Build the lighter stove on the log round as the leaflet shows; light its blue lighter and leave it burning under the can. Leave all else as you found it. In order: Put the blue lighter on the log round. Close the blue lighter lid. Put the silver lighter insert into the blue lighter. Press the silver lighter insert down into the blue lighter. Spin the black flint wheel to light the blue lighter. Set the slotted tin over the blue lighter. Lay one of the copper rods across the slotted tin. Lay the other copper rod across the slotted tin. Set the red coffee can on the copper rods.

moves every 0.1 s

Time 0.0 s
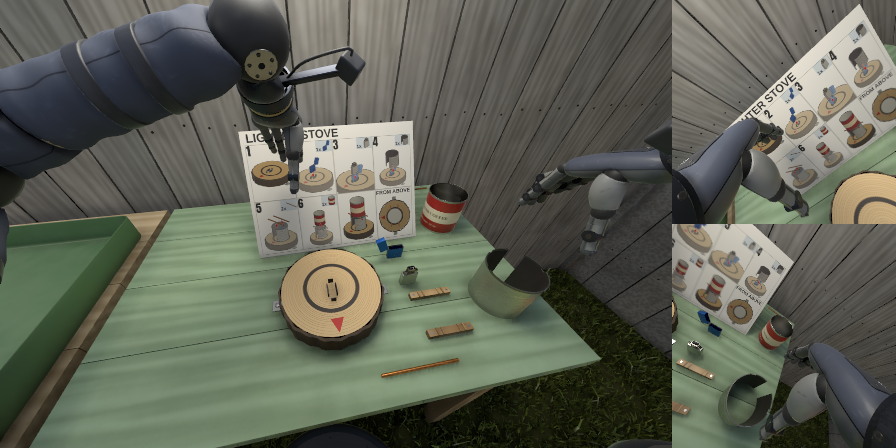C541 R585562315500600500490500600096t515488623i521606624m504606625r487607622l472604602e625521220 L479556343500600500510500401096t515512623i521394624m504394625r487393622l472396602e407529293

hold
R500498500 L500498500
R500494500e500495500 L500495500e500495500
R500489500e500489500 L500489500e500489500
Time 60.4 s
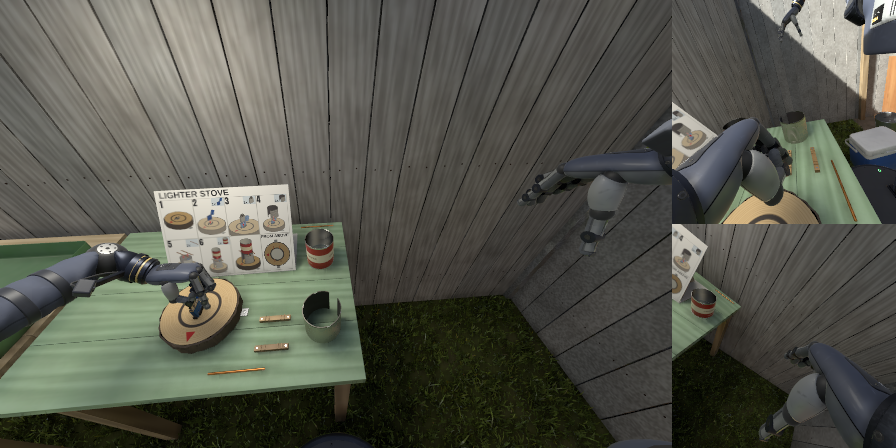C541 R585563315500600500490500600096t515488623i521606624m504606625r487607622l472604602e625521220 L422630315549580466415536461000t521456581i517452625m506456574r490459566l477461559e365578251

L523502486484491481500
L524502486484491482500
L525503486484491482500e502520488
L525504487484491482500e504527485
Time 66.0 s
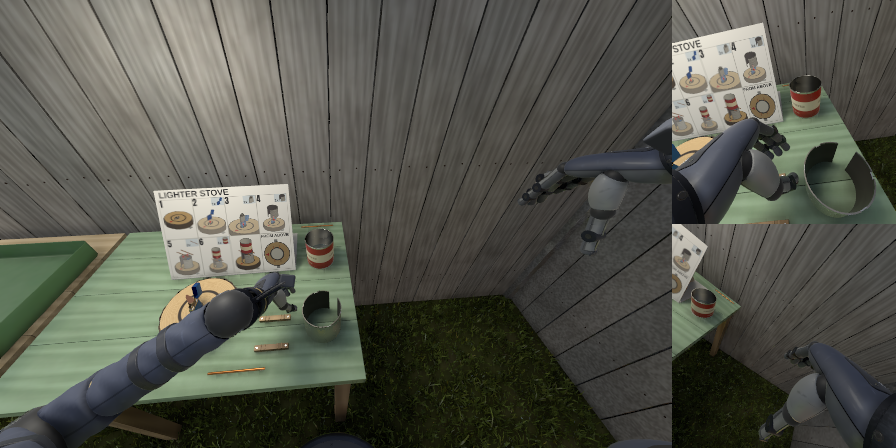C541 R585562315500600500490500600096t515488623i521606624m504606625r487607622l472604602e625521220 L469637325542590513532498405034t515478624i521429625m504429625r487428622l472426609e390618255

L526494514489481521500
L525494513489482520500e565496558
L521495510492487516500e540475553
L515496507495492511500e512448555
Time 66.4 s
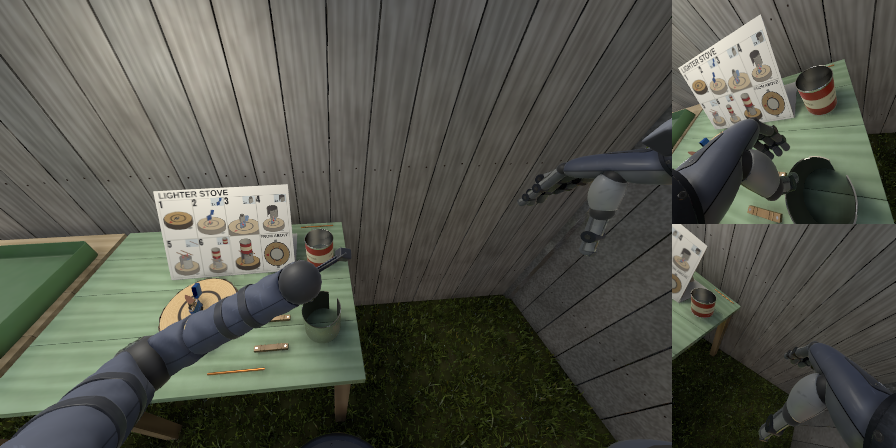C541 R585563315500600500490500600096t515488623i521606624m504606625r487607622l472604602e624521220 L478635330514599506556497417034t515478624i521429625m504429625r487428622l472426609e414616280

L508498506495493509500e502436551
L505498505495492508500e508444539
L506498504496494506500e513458527
L505498503497496504500e511471517
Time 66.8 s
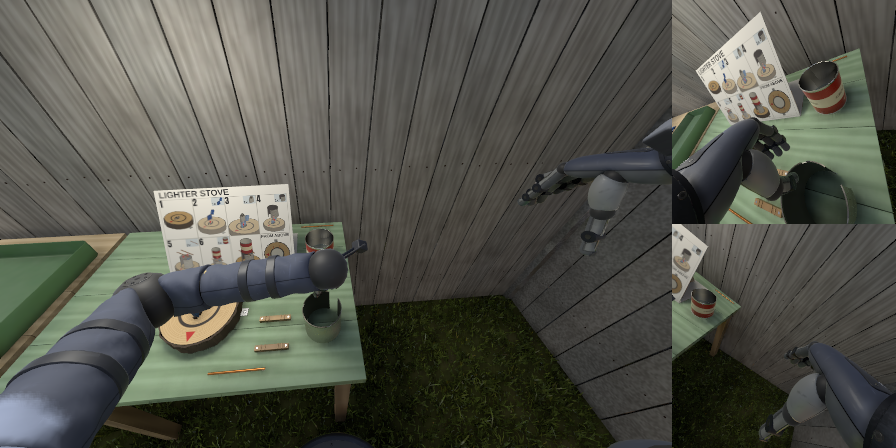C541 R585563315500600500490500600096t515488623i521606624m504606625r487607622l472604602e625521220 L482635332502600501564500423034t515478624i521429625m504429625r487428622l472426609e418593297

L502498502499498502500
hold
hold
hold
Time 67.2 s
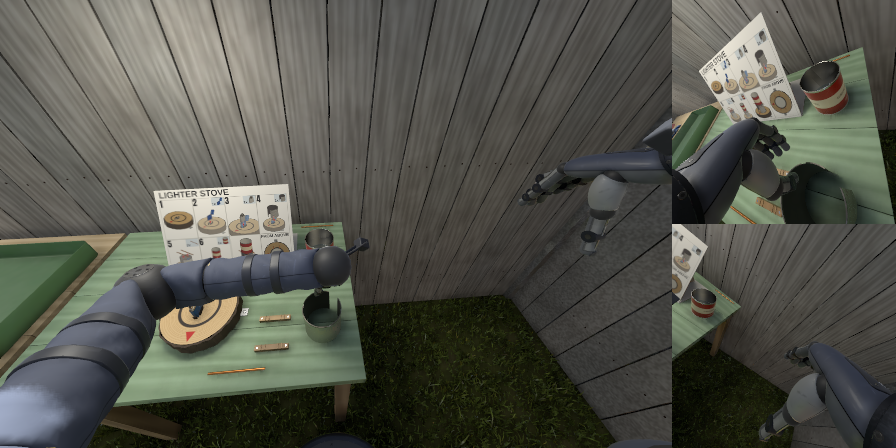C541 R585563315500600500490500600096t515488623i521606624m504606625r487607622l472604602e625521220 L482634333500600501566500425034t515478624i521429625m504429625r487428622l472426609e419590299

hold
hold
L499505499499499500500e500499500
L497510498499497500500e499499500
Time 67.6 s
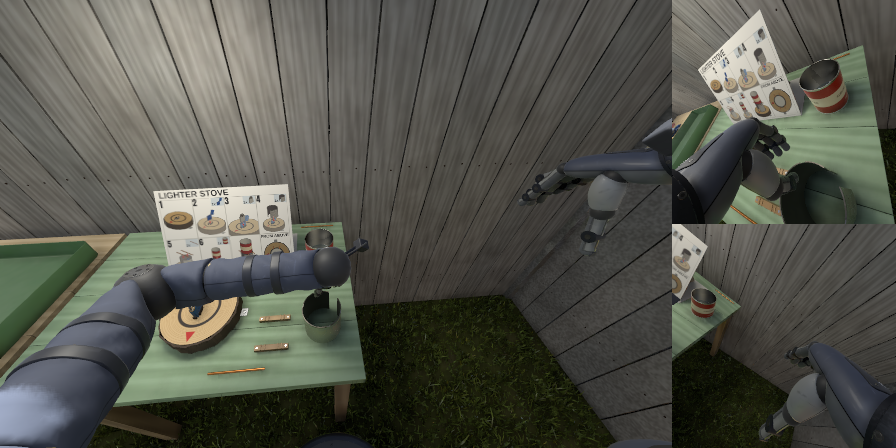C541 R585563315500600500490500600096t515488623i521606624m504606625r487607622l472604602e625521220 L481636332500600500567500425034t515478624i521429625m504429625r487428622l472426609e419590299

L495515498500496500500e499497501
L495518498500497500500e499494502
L497518499e501492503
L499517499500499500500e502492503
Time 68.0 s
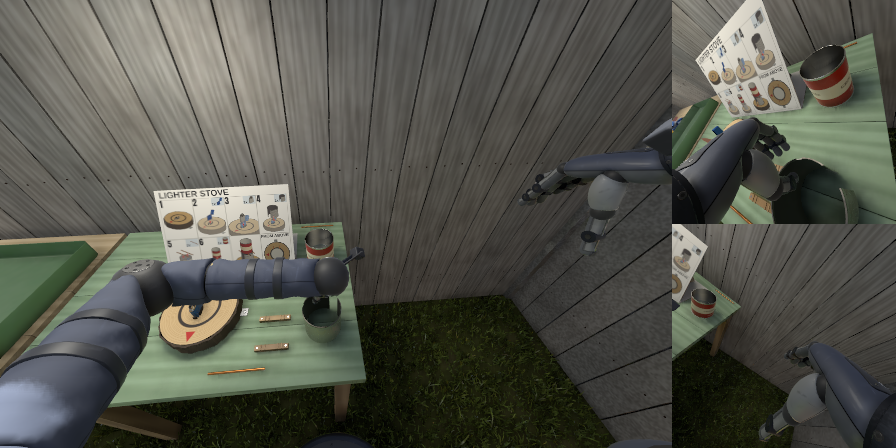C541 R585563315500600500490500600096t515488623i521606624m504606625r487607622l472604602e625521220 L480642332500600500569500428034t515478624i521429625m504429625r487428622l472426609e419587300

L500516499e503494503
L500514500e503497502
L500511500e502502500
L500508500
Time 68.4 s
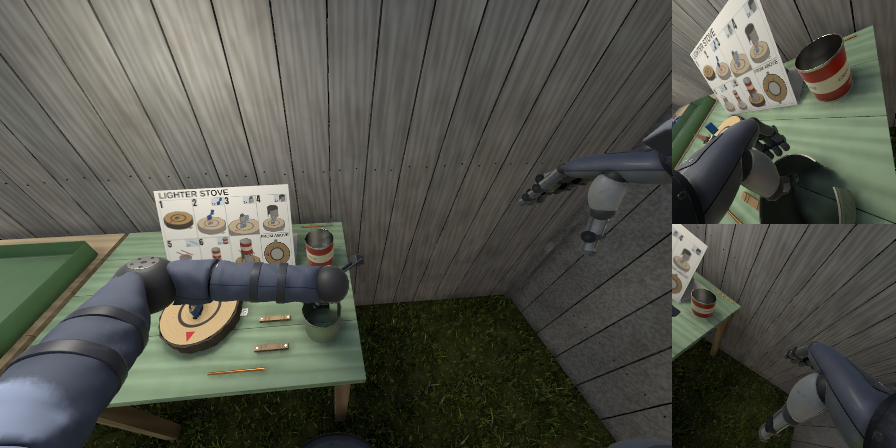C541 R585563315500600500490500600096t515488623i521606624m504606625r487607622l472604602e625521220 L480649331500600500570500428034t515478624i521429625m504429625r487428622l472426609e420586301

hold
hold
Lt500497500i500503500m500504500r500504500l500504500
Lt500496500i500504500m500505500r500505500l500505500
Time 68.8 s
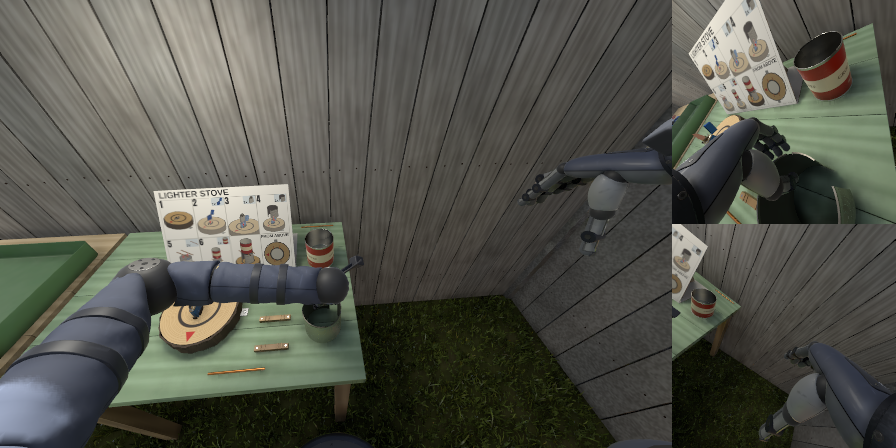C541 R585563315500600500490500600096t515488623i521606624m504606625r487607622l472604602e625521220 L480650331500600500570500428033t515478624i521429625m504430625r487429622l472427609e420587300

Lm500505500r500505500l500505500
Lt500497500i500504500m500505500r500505500l500505500
Lt500497500i500504500m500505500r500505500l500505500
Li500504500m500505500r500505500l500505500
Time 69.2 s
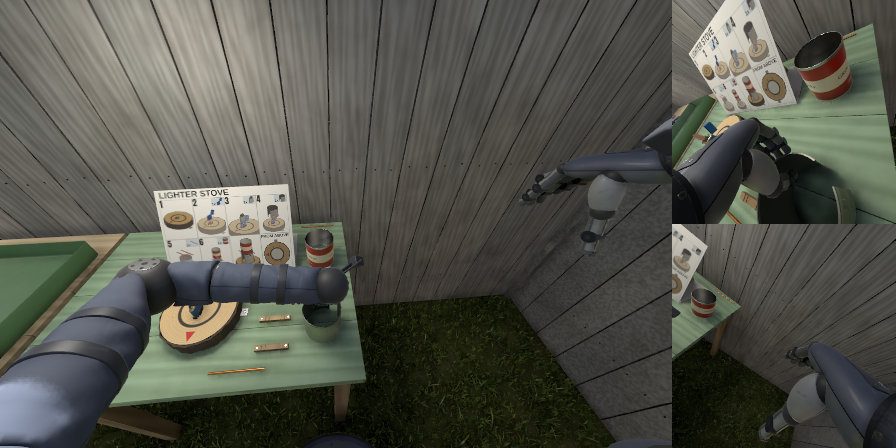C541 R585563315500600500490500600096t515488623i521606624m504606625r487607622l472604602e625521220 L480650331500600500570500428022t515473624i521435625m504437625r487436622l472435609e420587300

Lt500497500i500504500m500505500r500505500l500506500
Lt500497500i500504500m500505500r500505500l500506500
Lt500497500i500504500m500505500r500505500l500506500
Lt500496500i500504500m500505500r500506500l501506500
